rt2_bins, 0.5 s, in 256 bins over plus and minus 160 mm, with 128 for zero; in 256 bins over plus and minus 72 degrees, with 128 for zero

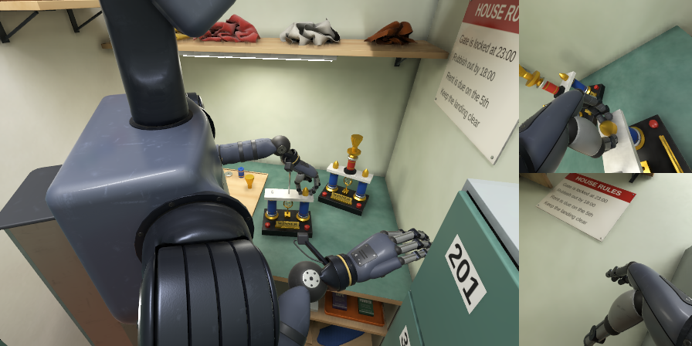R 469 -84 1138, 84 -2 -54, 54 -2 84, 96, tips 15 -12 123, 21 106 124, 4 106 125, -13 107 122, -28 104 102. L 483 378 969, 0 0 -100, -97 25 0, 25, tips 16 -27 125, 24 -66 125, 6 -67 125, -10 -42 56, -22 -42 51. Base. Camera 78 -360 1602, 24 80 -55, 96 -29 -1

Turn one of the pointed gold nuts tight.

0 128 128 128 128 128 128 0 128 128 128 128 128 128 128 128 128 128 128 128 128 128 128 127 127 127 128 128 114 246 129 111 122 127 134 126 127 135 125 128 129 133 128 129 131 128 128 128
